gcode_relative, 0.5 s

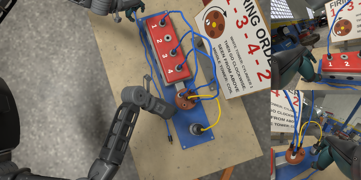R 701 -202 1024, 29 -3 -96, 61 -76 21, 16, tips 15 25 124, 15 69 126, 6 43 74, -10 40 66. L 711 243 1019, 25 -20 -95, -89 -43 -14, 28, tips 15 -17 125, 15 -77 126, 6 -43 74, -10 -40 66. Base. Camera 541 -216 1956, 5 14 -99, 95 -32 0

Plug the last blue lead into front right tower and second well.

T1 G91 G1 X-4.7 Y-31.4 Z-18.0 A-12.8 B11.6 C8.4 S15.9
T2 G91 G1 X1.7 Y24.1 Z-16.3 A16.8 B5.1 C-4.8 S28.4
